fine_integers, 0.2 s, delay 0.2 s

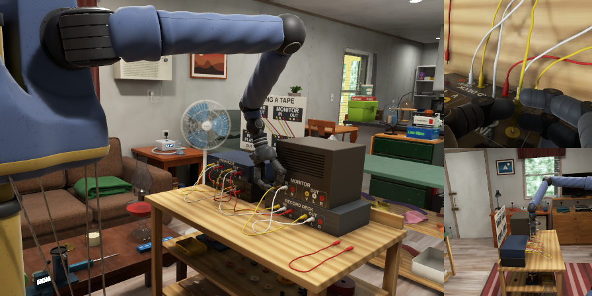R 776 -376 921, -5 -42 -91, 13 90 -42, 3, tips 0 -14 159, 15 10 160, -15 11 160. Base. Camera -414 -1041 1319, 77 61 -18, 62 -78 3
77551,-37599,92123,-2130,-30360,6704,252,0,-1440,15889,1517,1040,16022,-1517,1084,16030,0,0,0

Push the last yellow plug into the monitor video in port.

78073,-37616,92479,-2038,-30642,6868,0,0,-660,15460,1517,442,15700,-1517,388,15700,-4,-3,1
